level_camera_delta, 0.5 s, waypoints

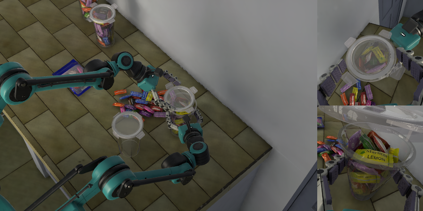R 115 1431 954, -20 36 91, 98 0 22, 96. L 90 1325 956, 78 61 -16, -19 -1 -98, 113. Camera 1549, 1 82 57, 100 -2 0

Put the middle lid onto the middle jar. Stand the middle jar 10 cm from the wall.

R500500500500500500490 L514528499501502501490
